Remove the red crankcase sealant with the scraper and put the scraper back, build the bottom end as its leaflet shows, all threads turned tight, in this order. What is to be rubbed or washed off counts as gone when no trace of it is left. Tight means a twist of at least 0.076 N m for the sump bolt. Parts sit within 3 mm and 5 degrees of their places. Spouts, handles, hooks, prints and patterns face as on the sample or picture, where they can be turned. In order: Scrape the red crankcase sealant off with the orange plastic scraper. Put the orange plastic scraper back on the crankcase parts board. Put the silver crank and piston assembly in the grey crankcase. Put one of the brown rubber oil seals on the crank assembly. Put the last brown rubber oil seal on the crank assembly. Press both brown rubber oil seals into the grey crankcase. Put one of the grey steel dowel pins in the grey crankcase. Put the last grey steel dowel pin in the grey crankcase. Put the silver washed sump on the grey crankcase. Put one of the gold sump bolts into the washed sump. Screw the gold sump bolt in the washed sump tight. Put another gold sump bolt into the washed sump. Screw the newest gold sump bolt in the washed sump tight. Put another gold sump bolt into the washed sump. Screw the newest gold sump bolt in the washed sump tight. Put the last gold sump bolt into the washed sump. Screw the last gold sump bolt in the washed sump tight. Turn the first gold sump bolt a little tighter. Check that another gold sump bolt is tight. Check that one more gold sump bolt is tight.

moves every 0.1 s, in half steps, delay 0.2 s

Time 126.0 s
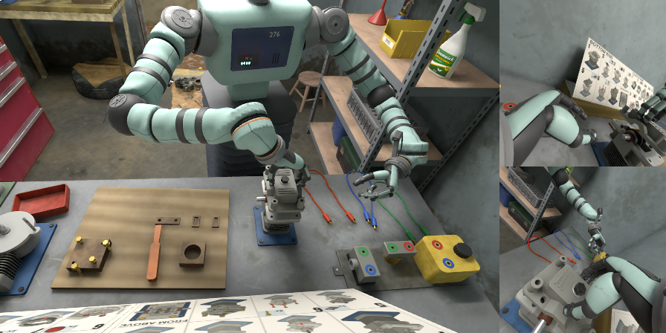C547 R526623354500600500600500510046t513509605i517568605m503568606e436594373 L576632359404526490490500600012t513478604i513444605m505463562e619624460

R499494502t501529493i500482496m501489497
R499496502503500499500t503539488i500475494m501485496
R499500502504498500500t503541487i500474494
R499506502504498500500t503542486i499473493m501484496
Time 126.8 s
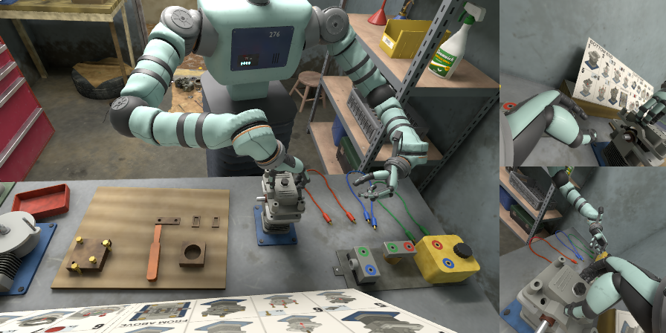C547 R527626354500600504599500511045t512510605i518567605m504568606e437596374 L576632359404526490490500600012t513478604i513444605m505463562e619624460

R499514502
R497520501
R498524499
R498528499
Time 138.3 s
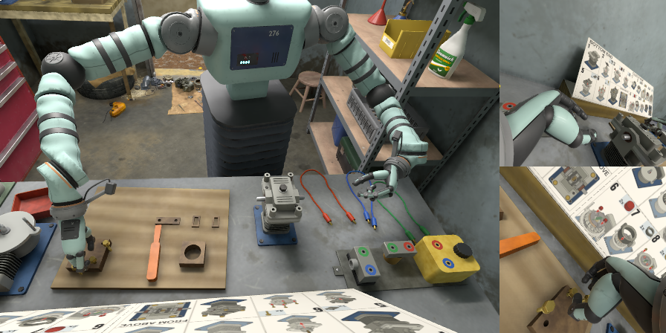C547 R416655317500600500516500401012t514522591i515557592m505537563e387589406 L576632359404526490490500600012t513478604i513444605m505463562e619624460

R501512503500502500500
R501510503t500503500i500497500
R501506503t500505500i500495500
R501502503i500495500
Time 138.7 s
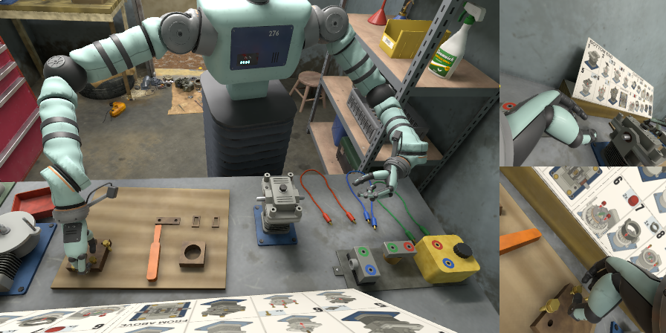C547 R416659317500600500514500401012t514522591i515556592m505537563e388591406 L576632359404526490490500600012t513478604i513444605m505463562e619624460

Ri500495500
Ri501495500
Rt501501500i501495500
Rt501502500i501495500
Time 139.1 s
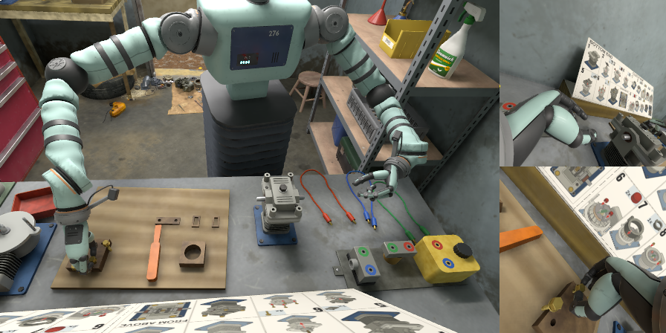C547 R416659317500600500514500401004t514527591i515550592m505537563e388592406 L576632359404526490490500600012t513478604i513444605m505463562e619624460

Rt500499499i500499499
Rt500502498i500497498m500500498
Rt500505496i500495496m500500497
Ri501495497
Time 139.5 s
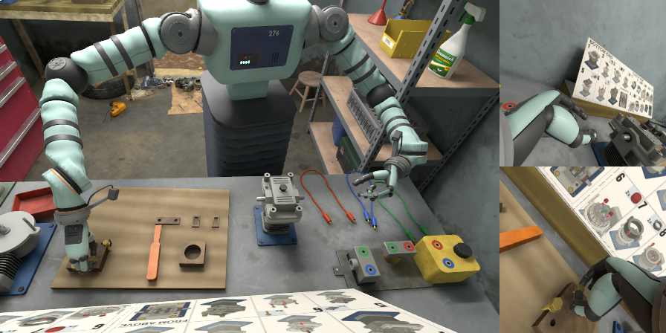C547 R416659317500600500514500401004t515526591i515548592m505537562e388592406 L576632359404526490490500600012t513478604i513444605m505463562e619624460

Rt500506498i501494498m500500497
R501488503i501494497m500500497
R501480503
R503468504m500500497
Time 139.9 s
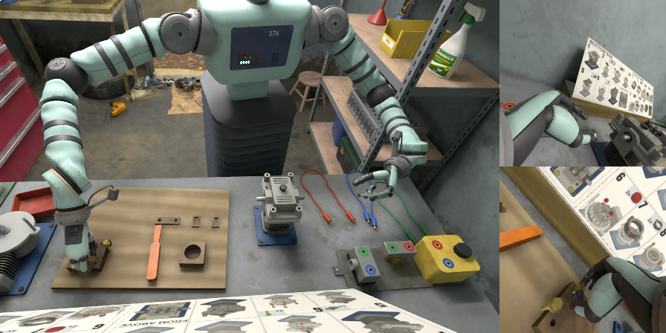C547 R416659317500600500514500401002t515527590i515548592m505537559e388591406 L576632359404526490490500600012t513478604i513444605m505463562e619624460

R503456504
R505444503500494500500
R511434504500486500500m500500498
R526428507500478500500
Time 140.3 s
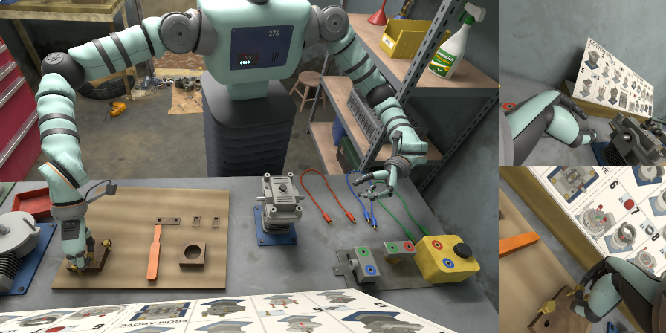C547 R416650317500600500516500401002t514527590i515548592m505537556e387586407 L576632359404526490490500600012t513478604i513444605m505463562e619624460

R543424510500472500500
R561424514500466500500m500501498
R580426517501462498500
R594434521501462498500
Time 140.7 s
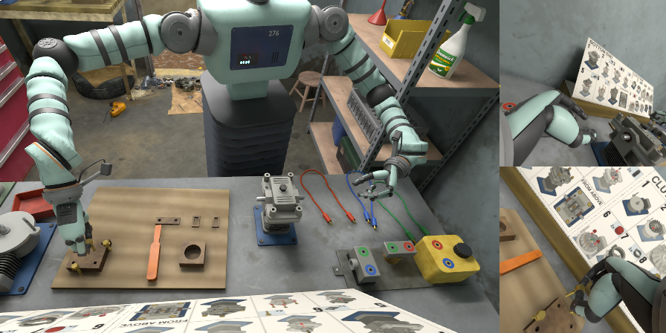C547 R425635319500600500536500407002t514527590i515548592m505537554e386579406 L576632359404526490490500600012t513478604i513444605m505463562e619624460

R605444522501462498500
R611450523500462500500
R615456523500462500500
R615462523501462498500
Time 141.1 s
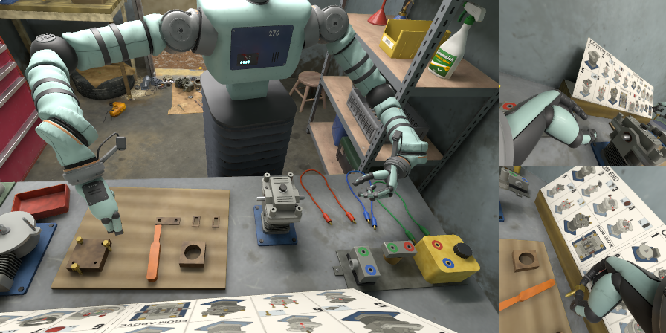C547 R448622323500600500561500421003t514527590i515548592m505538553e390579401 L576632359404526490490500600012t513478604i513444605m505463562e619624460

R616466526501462498500
R616470526501462498500
R617474524500462500500
R619478525500462500500
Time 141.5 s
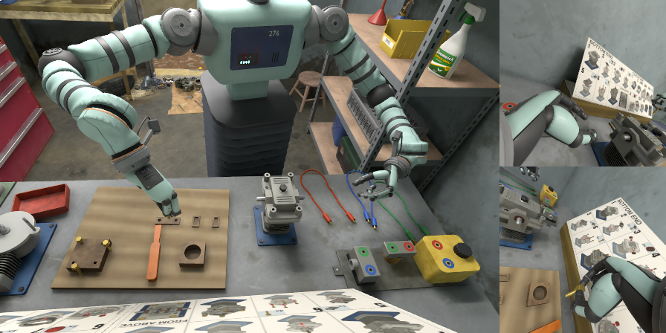C547 R470616328500600500579501439003t514527590i515548592m505538553e400583390 L576632359404526490490500600012t513478604i513444605m505463562e619624460

R619482525499462497500
R619486525499462497500
R618488527500462500500
R618494527500462500500
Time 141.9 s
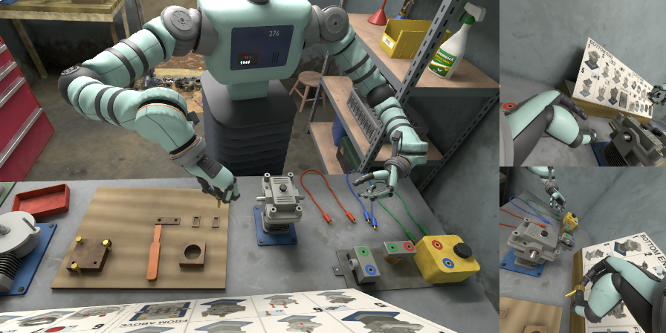C547 R496612333500600500594500465003t514527590i515548592m505538553e418586378 L576632359404526490490500600012t513478604i513444605m505463562e619624460

R614500525499462497500
R604510524499464497500
R589520520498466499500
R565528516498472499500
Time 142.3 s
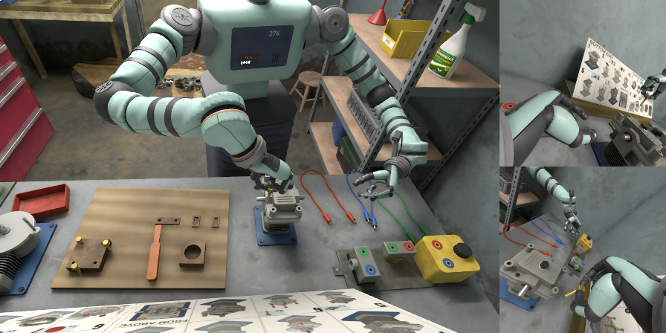C547 R522612338500600501600500494003t514527590i515548592m505538553e440587371 L576632359404526490490500600012t513478604i513444605m505463562e619624460

R540532511501480498500
R518526505501490498500
R503516502498496499500
R499506502
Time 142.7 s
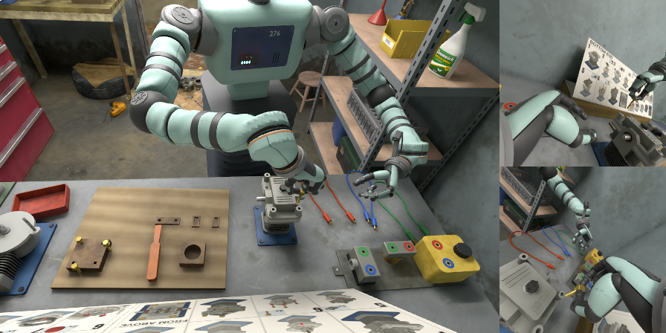C547 R536620341500600501599500513003t514527590i515548592m505538553e451591371 L576632359404526490490500600012t513478604i513444605m505463562e619624460

hold
hold
hold
hold
R495498502
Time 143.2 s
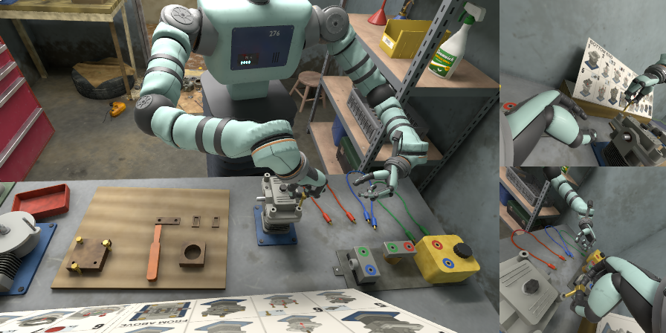C547 R536621341500600500599500514003t514527590i515548592m505538553e452592371 L576632359404526490490500600012t513478604i513444605m505463562e619624460

hold
R495496502
hold
hold
hold
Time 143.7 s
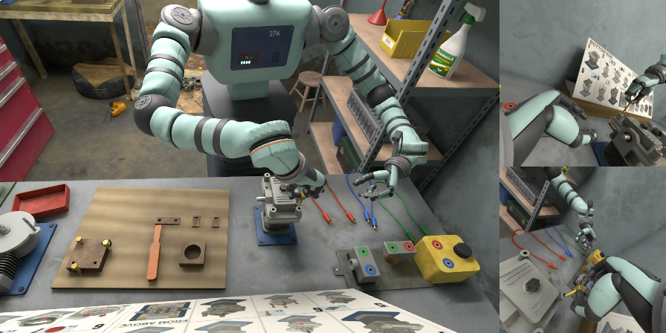C547 R535621341500600500599500513003t514527590i515548592m505538553e451592371 L576632359404526490490500600012t513478604i513444605m505463562e619624460

R501500503501500498500
R501502503502500497500
R499506502503500495500
R499510502
R499514502501500498500
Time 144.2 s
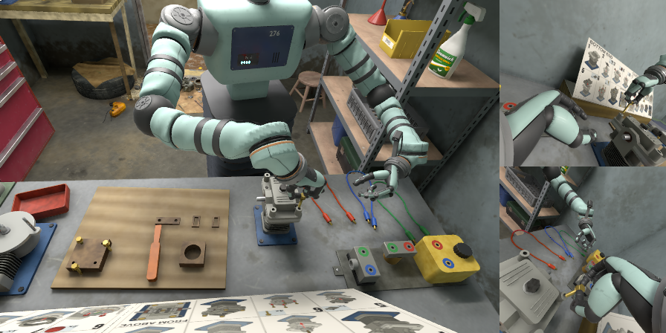C547 R535622341502600501599498514003t514527590i515548592m505538553e451593372 L576632359404526490490500600012t513478604i513444605m505463562e619624460

R498518503
R498522503
R499524502
R499522502
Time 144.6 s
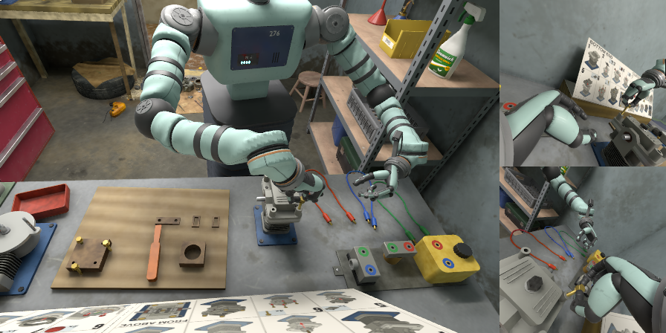C547 R536626341503600502599497514003t514527590i515548592m505538553e451596372 L576632359404526490490500600012t513478604i513444605m505463562e619624460

R499514502
R496506503
R496500503
hold
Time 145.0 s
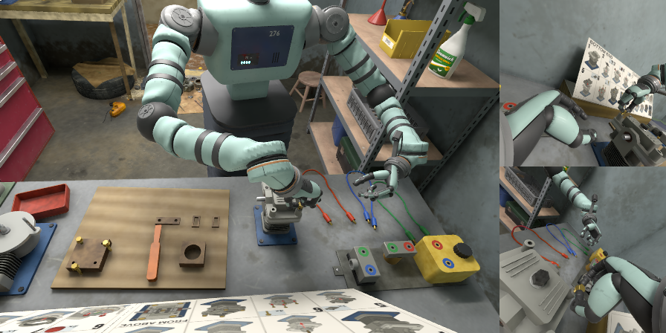C547 R536631341503600502599497514003t514527590i515548592m505538553e451598373 L576632359404526490490500600012t513478604i513444605m505463562e619624460

hold
R496494503498532503500t502506498i502492496
R496492503496566507500t502508496i502490494
R494492503498588503500t501509496e469492499
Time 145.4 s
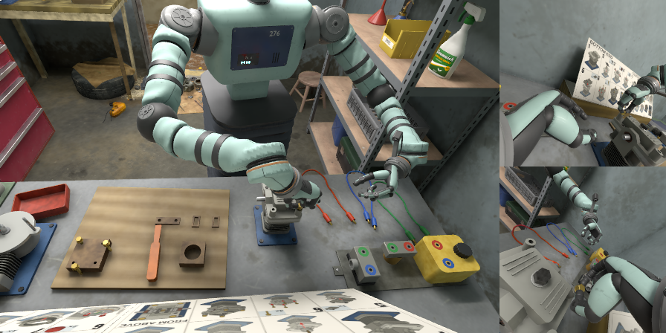C547 R536631341501600501600498504003t514528590i515548592m505538553e449598373 L576632359404526490490500600012t513478604i513444605m505463562e619624460

R494492503500600500500t501510496i502489493e482494499
R495494504500606500500e504492497
R495494504500608500500
R497494505498608499500
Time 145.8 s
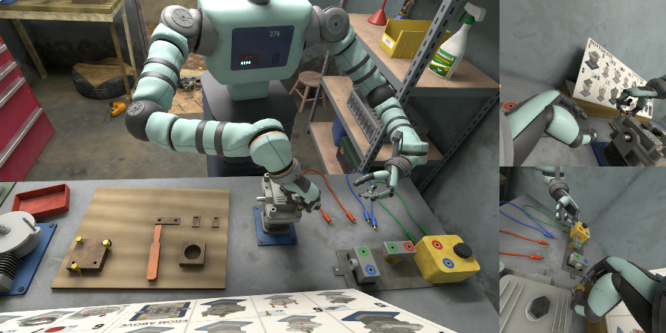C547 R535631341499600501577501437002t515528591i515548592m505538553e445596373 L576632359404526490490500600012t513478604i513444605m505463562e619624460

R497494505498608499500
R497494505500608500500
R499494506499604502500t500507497i502491495
R499494506499594502500t500502499i501497499
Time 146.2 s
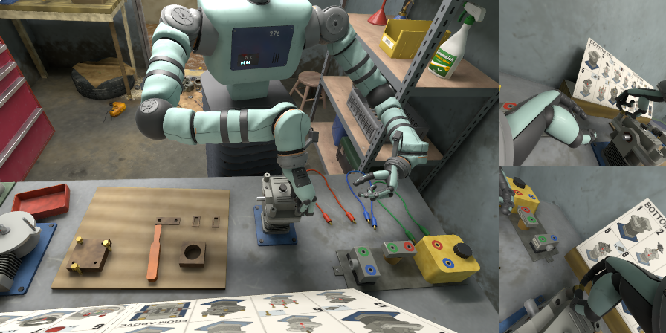C547 R534631341501600501507501400002t515528591i515548592m505538553e458594372 L576632359404526490490500600012t513478604i513444605m505463562e619624460

R500494504497572501500t500499500i500501500
R498494503497510501500
R497494501500446500500t500498500i499502500
R496496500502408501500t500497500i499502500
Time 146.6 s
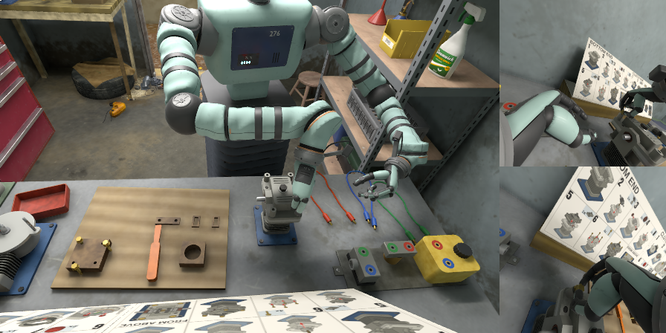C547 R535631341500600500464500407004t515527591i515550593m505538553e468590373 L576632359404526491490500600012t513478604i513444605m505463562e619624460

R497496501500390500500t500496500i499504499
R499496502501384498500t500498500
R500496500501382498500
R500498500499382497500m500499503
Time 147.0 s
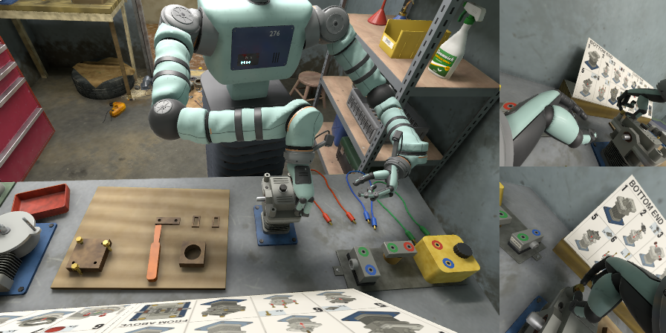C547 R535630341499600501539501408009t515524591i515554592m505538553e452596372 L576632359404526490490500600012t513478604i513444605m505463562e619624460

R500498500499382497500m500499506
R500496500501384498500m500498506
R500496500501386498500t500503500i501497500m500500507
R502496501501398498500t500505500i501495500
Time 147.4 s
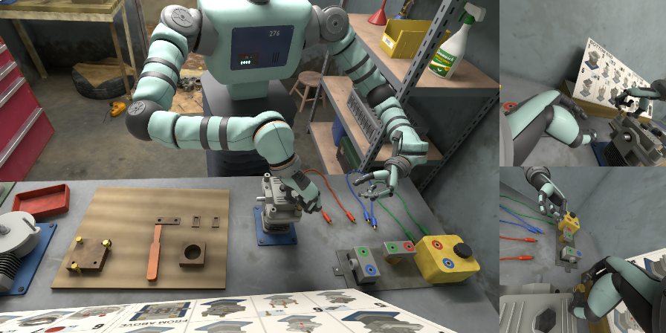C547 R535630341499600500596501473009t515524591i514554592m505536558e445597373 L576632359404526490490500600012t513478604i513444605m505463562e619624460

R501496503501422498500i501495500
R501494503500486500500i501495500
R496496503500552500500t500497500i500498500
R494498503499592502500t500501498i500497498
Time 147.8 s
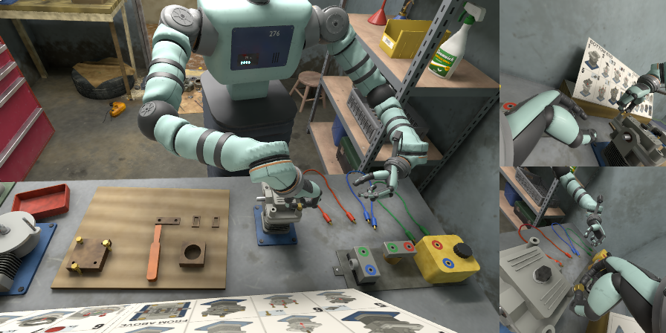C547 R535630341500600501598500521003t515527591i516550592m505537562e453596373 L576632359404526490490500600012t513478604i513444605m505463562e619624460

R494498503499608502500t501506496i501494496m500500497e461496501
R495498502498614499500t501509495i502490494
R496498503498618499500i502490494
R496496503498618499500t500508497i501489494m500500497
